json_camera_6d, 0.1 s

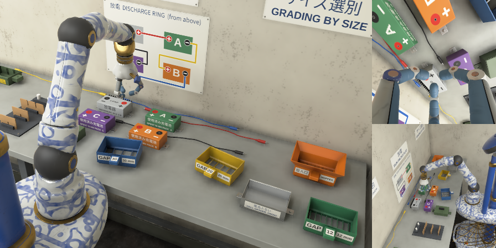R -233 -112 1458, -8 79 60, -99 0 -13, 22, tips 0 -19 132, 17 10 132, -17 10 132. Base. Camera 1690, 6 -84 -54
{"arm": {"position": [-0.233, -0.112, 1.458], "rotation": [0.101, 0.607, -0.788, -0.992, 0.000, -0.127], "gripper": 0.022, "thumb": [0.000, -0.019, 0.132], "index": [0.017, 0.010, 0.132], "middle": [-0.017, 0.010, 0.132]}, "base": [0.000, 0.000, 0.000]}

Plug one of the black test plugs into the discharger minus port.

{"arm": {"position": [-0.261, -0.097, 1.483], "rotation": [0.111, 0.635, -0.765, -0.986, -0.027, -0.166], "gripper": 0.023, "thumb": [0.000, -0.019, 0.132], "index": [0.016, 0.010, 0.132], "middle": [-0.016, 0.010, 0.132]}, "base": [0.000, 0.000, 0.000]}
